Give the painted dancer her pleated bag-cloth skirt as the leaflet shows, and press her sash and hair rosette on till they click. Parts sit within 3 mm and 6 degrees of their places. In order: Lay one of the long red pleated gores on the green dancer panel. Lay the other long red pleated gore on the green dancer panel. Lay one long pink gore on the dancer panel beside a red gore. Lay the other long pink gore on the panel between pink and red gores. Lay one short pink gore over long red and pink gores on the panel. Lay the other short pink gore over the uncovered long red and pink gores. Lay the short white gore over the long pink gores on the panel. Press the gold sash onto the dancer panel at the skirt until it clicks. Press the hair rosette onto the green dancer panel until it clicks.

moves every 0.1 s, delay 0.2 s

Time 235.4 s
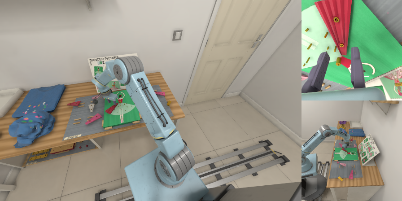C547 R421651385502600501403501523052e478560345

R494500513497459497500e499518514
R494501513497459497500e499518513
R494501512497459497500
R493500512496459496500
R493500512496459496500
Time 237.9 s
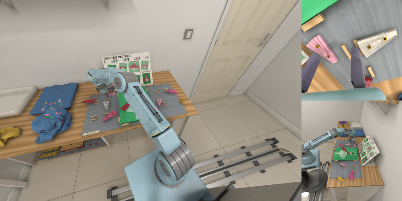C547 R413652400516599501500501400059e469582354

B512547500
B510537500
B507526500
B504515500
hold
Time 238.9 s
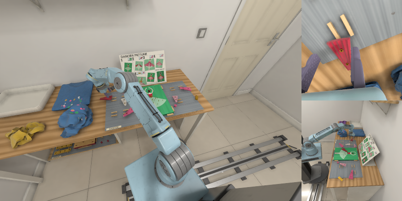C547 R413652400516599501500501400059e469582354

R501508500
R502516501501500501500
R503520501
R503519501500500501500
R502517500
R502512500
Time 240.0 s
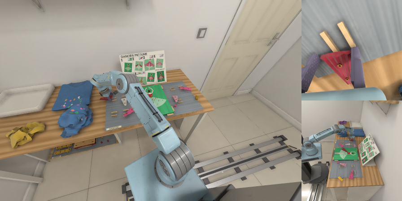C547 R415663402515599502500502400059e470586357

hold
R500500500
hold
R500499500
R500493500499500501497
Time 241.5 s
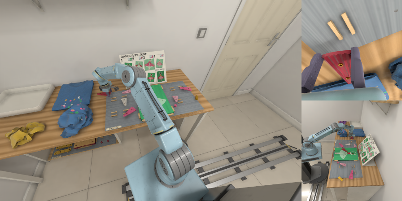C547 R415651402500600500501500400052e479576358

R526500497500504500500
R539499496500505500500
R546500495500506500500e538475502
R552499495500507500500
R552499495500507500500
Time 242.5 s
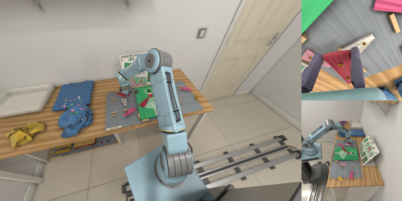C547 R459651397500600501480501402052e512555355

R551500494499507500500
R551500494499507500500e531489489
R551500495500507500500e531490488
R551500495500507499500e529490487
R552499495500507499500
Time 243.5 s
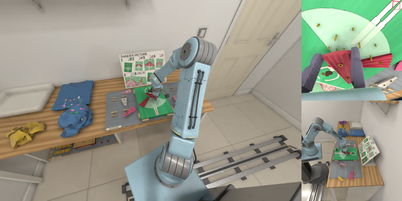C547 R513651392500600501455501411052e540543343

R520508498
R507506499500501499500
hold
R499500500500500500500
hold
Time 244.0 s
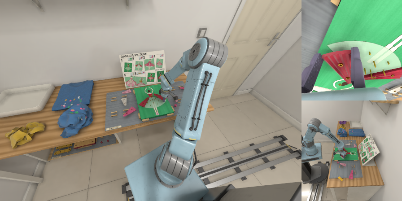C547 R526654390500600501449501414052e548543340

R500501500
R501504500501500500500
R502508500
R501509500
R500508500
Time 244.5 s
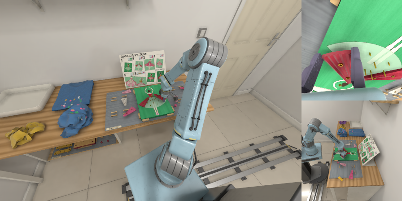C547 R527655390500600502450502414052e548543341

R500507500
R500507500
R500507500
R500507500
hold
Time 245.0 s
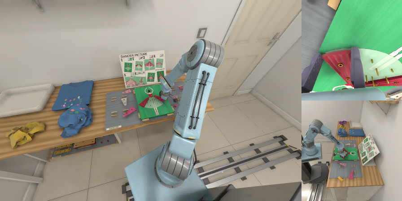C547 R527659390500600502450502414052e548545343

R500501500
hold
hold
R500500500500500500504
hold
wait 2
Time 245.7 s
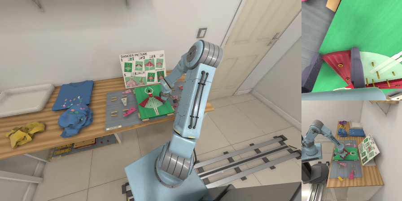C547 R527661390500600502450502414053e548546344

R500498500
R500489499
R499480499
R495478498500496501500
R488480497500491501503
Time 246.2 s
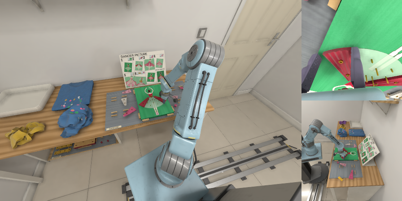C547 R527657390500600502450502414056e548545342

R474487493498480501500
R460495490497469502500e496502505
R453500489497464503500e496506511
R452500488498463503500e494508513
R453500488498463504500e492509513
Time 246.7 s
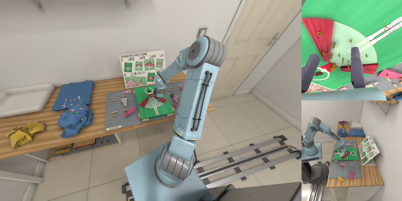C547 R513650386497600499484498401059e546542339

R453500488498463505500e491510515
R452500488499464505500e490512516
R452500488499464505500
R454503488499465506500
R460508489499469506500
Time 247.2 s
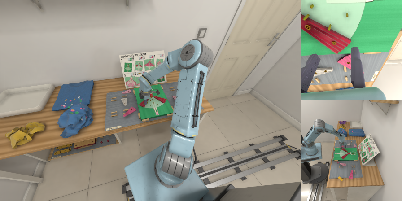C547 R484650379493599491558497418059e540548349

R476515494500481504500
R490518497500492501500
R499512499
R500505500
hold
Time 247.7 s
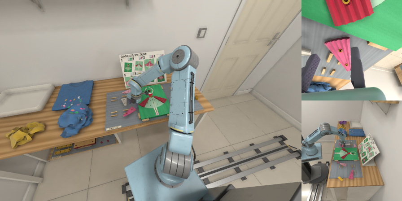C547 R473657376492599488581500441059e535555356

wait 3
R501500500
R501499501
hold
R500500500
hold
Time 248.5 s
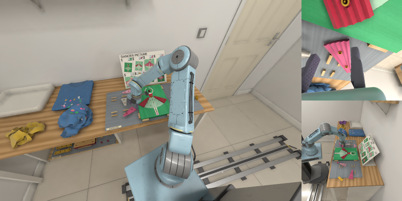C547 R473657376491599488580500440059e535556356

hold
R498509498500500501500
R496517496501501502500
R496519497
R498515498501500501500
R498509500
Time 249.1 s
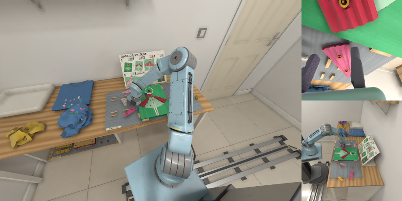C547 R472663375490599489580502439059e533558359

R498502501
hold
hold
R500500500500500500491
hold
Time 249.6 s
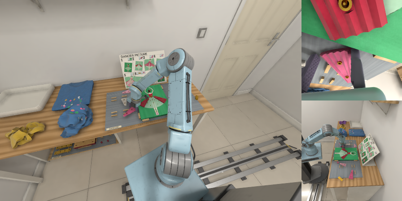C547 R471665375489599490580502440059e532559360

hold
hold
R500499500
R500492500500500500497
R500484500501500499500
R500477500504500496500
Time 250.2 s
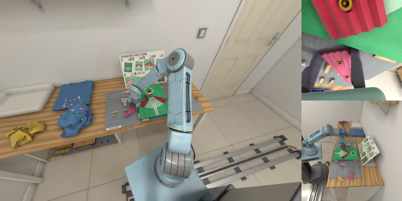C547 R471663375489599490580502440052e533558359

R500474500507500493500
R500477500507500493500
R501484501505500495500e493487488
R501492501502500497500
hold
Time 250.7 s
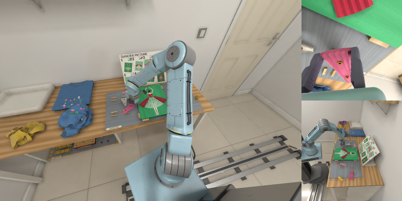C547 R471652375498600499580501440052e528549351

hold
hold
R506500501500509500500
R513500502500519500500
R520500502500528500500
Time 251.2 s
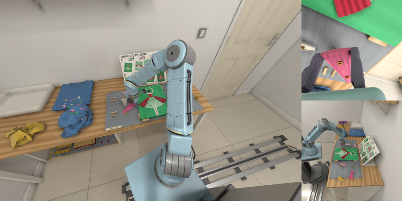C547 R472651375500600500579500438052e528548350

R524500503500534500500
R527500504500537500500
R527500504500538499500
R526500503499538499500
R526500503500538500500
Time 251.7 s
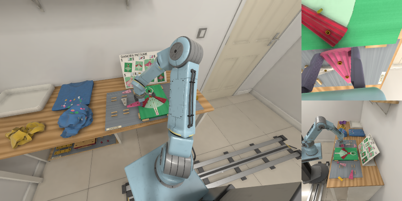C547 R484651377499600500531500405052e531544345

R527500504500538500500e507494492
R526500504500537500500e507495493
R526501503499537499500e504495493
R527500503499538499500
R526500504500536500500
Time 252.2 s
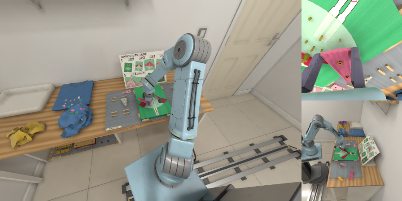C547 R500652379500600500453499412052e534539339

R524501504500534500500
R518504502500526499500
R511507501500516499500
R505506501500507500500
R501502501500502500500
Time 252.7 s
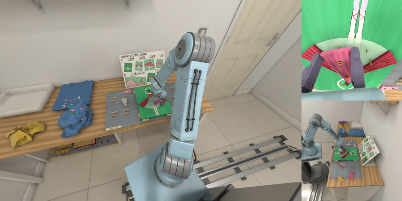C547 R510653381500600500415500447052e535538337

R500500500
hold
R500501500
R500507500501500500500
R499513500
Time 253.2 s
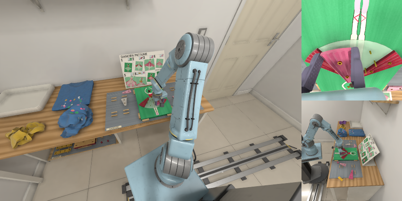C547 R511654381500600500413500450052e534538338

R499513500501500500500
R500510500
R500507499
R500506500
R500504500
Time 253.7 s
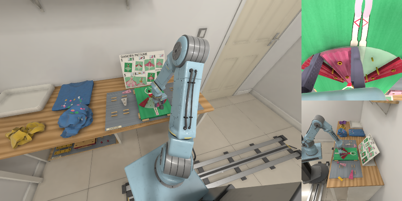C547 R511659381500600501413500450052e533541341

hold
hold
R500500500
R500500500500500500504
hold
hold
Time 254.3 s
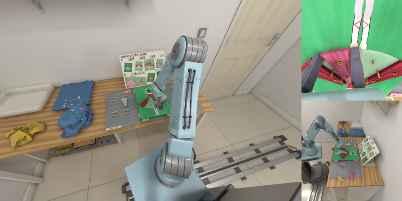C547 R511661381500600501413500450052e533542342

hold
R500498500
R500489500
R500480500
R505477503500498500500
R513480508500495501503
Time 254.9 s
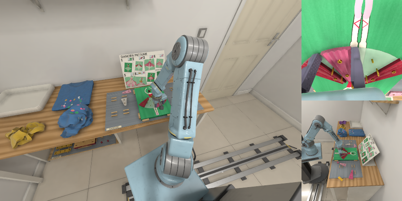C547 R511659381500600501413500450056e533540340

R529489518499490502500
R542496526499485503500e540512505
R547500529499483503500e543516507
R546500527500484503500e540517507
R545501527501484503500
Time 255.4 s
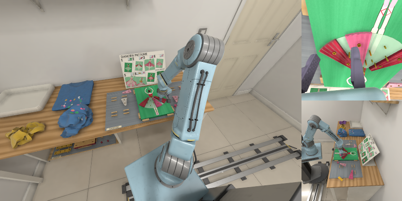C547 R525650389497600500423498436059e549542338

R546501528501484503500
R546501528500483503500
R545501527500484503500
R546501528501484503500
R546500528502483503500
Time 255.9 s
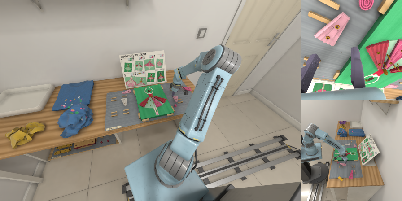C547 R548650403492600498445494417059e565550341

R546501528502483503500
R547501529501484503500
R546501528501484503500
R545501527502484502500
R541502524502486502500
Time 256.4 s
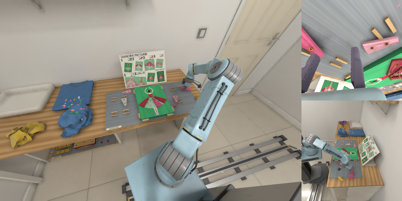C547 R576651420486599496476493403059e580570348

R535502522502487502500
R529506518502489502500
R521518513501493502500
R511525507500496501500
R503515503
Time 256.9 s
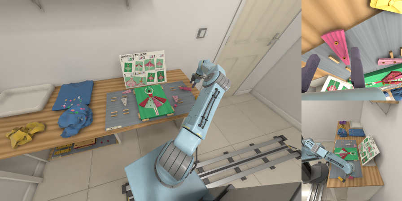C547 R594652431483598496499496400059e582586356

R501504500
hold
hold
R496507500501499500500
R494514499502499501500e508502494
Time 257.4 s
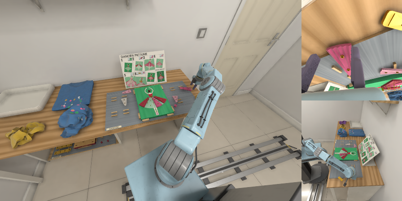C547 R597658433482598495502496400059e582593359

R494516498
R497512499
R498507501
R500503502
hold
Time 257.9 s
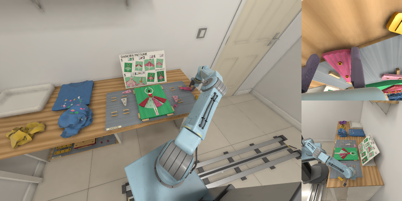C547 R595664432482598497503497400059e584595358

hold
R500500500500500500491
hold
hold
hold
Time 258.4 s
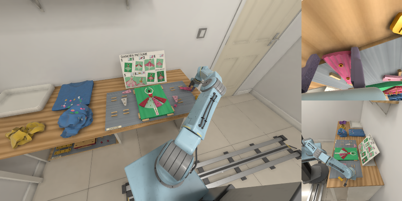C547 R595665433482598497503497400052e584596358

R500498500
R500491500500500499497
R500483500501500497500
R500477500502500492500
R501474500502500488500
